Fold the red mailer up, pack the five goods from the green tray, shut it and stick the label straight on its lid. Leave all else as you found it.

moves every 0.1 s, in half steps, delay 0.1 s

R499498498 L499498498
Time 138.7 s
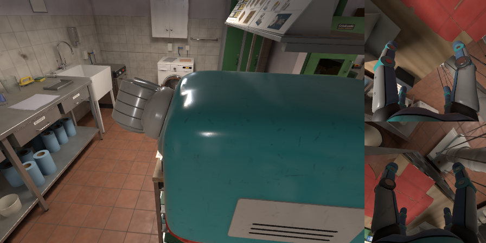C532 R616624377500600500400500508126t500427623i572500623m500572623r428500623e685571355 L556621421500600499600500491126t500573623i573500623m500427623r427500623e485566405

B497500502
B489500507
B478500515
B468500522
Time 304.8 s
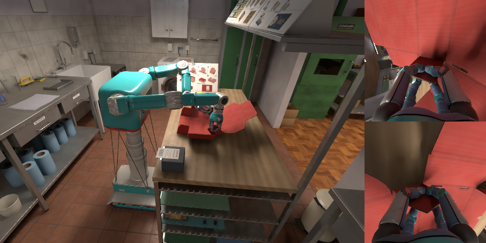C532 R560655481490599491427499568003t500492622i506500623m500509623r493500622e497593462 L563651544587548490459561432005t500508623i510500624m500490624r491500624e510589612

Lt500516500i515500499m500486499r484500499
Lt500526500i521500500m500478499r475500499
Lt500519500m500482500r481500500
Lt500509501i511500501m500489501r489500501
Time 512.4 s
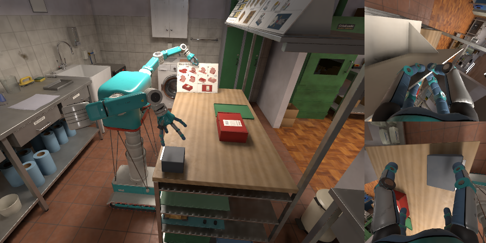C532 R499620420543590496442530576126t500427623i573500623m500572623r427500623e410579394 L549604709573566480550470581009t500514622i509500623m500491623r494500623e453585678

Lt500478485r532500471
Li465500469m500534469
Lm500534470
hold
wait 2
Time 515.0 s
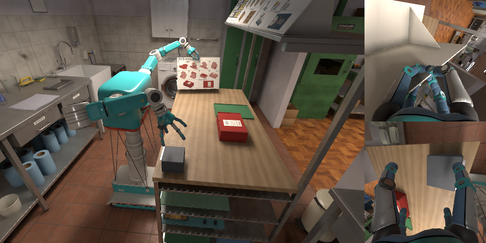C532 R499620420543590496442530576126t500427623i573500623m500572623r427500623e410579394 L548586690573566480550469581003t500509620i508500623m500493622r495500622e447580678

L500496500499500498500i466498469m501533470r532498470
Li466497469m501533470r532497470
L497496497500502500500i466497469m501533470r532497470
L493494480500508500500i466497469m501533470r532497470
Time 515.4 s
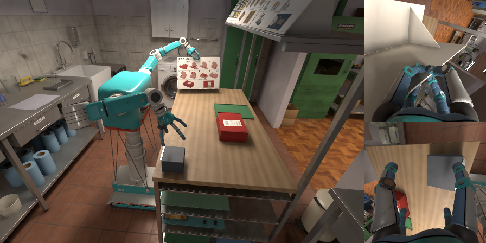C532 R499620420543590496442530576126t500427623i573500623m500572623r427500623e410579394 L548586690573565480550469581003t500509620i508500623m500493622r495500622e447580678

L490492458499516498500i466497469m501533469r532497470
L486490435499526498500i465497469r532497470
L483490419500532500500i465497469m501532471r532497470
L482490412500536500500t500485490i465497469m501533470r532497470
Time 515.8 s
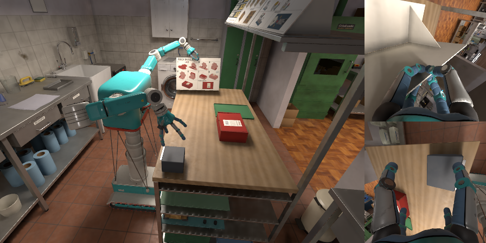C532 R499620420543590496442530576126t500427623i573500623m500572623r427500623e410579394 L546585679569565469562469572003t500509620i508500623m500493622r495500622e445580678

L484490411500536500500i465497469r532497470
L484490411498536501500i465497469r532497470
L484490411498534501500i465497469m501533470r532497470
L485490412499534498500i465497468m501532470r532497469
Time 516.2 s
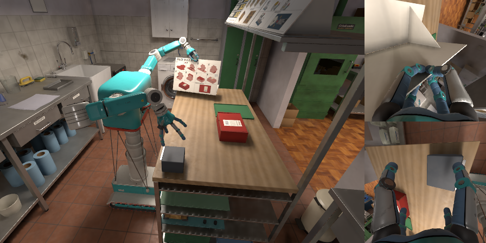C532 R499620420543590496442530576126t500427623i573500623m500572623r427500623e410579394 L542584658558566451579470553003t500509620i508500623m500493622r495500622e446580678

L485490412499536498500i465497468m501532470r532497469
L485492412500536500500i465497468m501532470r532497469
L487492411500534500500i465497468m501533468r532497469e528498492
L487492411498532501500i465497468m501533470r532497469e531496489
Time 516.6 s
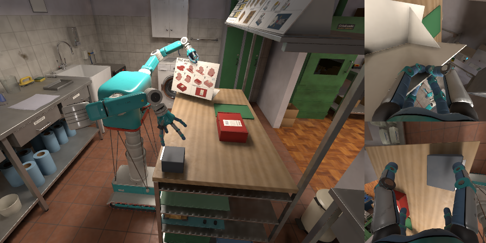C532 R499620420543590496442530576126t500427623i573500623m500572623r427500623e410579394 L539583639543566438590469530003t500509620i508500623m500493622r495500622e450580677

L487492411498530501500t500486491i465496468m501533470r532497469
L487496411500530500500i465496468m501533470r532496469
L487496411499530498500i465496468m501533470r532496469
L488494410499528498500i465496468m501533470r532496469
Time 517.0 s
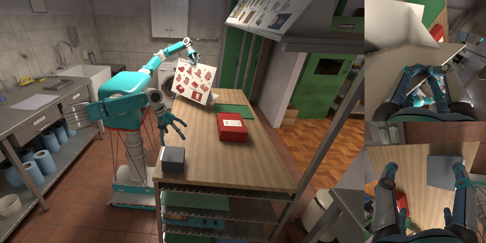C532 R499620420543590496442530576126t500427623i573500623m500572623r427500623e410580394 L536583618527566430595469508003t500510620i508500623m500493622r495500622e458580675

L488494410500528500500i465496468m501533470r532496469
L488496410498528501500i465496468m501533470r532496469
L488496410498528501500i465496468m501533469r532496469
L488496410500528500500i465496468m501533470r532496469e554496464
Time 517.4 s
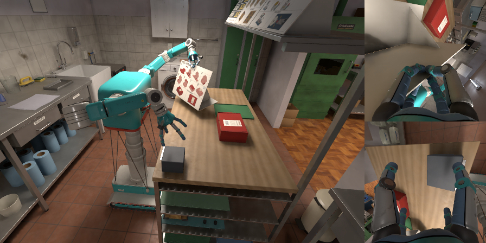C532 R499620420543590496442530576126t500427623i573500623m500572623r427500623e410580394 L533583598511565425594470488003t500510620i508500623m500493622r495500622e468580670

L491496410500530500500t500486491i465496468m501533470r532496469e554494459
L491498410500530500500i465496468m501533470r532496469
L494500410500528500500i465496468m501533470r532496469
L495500409497526500500t500487492i465496468m501533470r532496469
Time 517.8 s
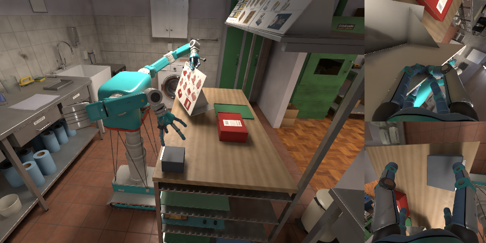C532 R499620420543590496442530576126t500427623i573500623m500572623r427500623e410580394 L530583578494566425589470466003t500510620i508500623m500493622r495500622e481579660

L495500409497526500500i465496468m501533470r532496469
L498500409500520500500i465496468m501533470r533496469
L501504409500512500500i465496467r533496468
L501504409500510500500i465496467m501533469r533496468
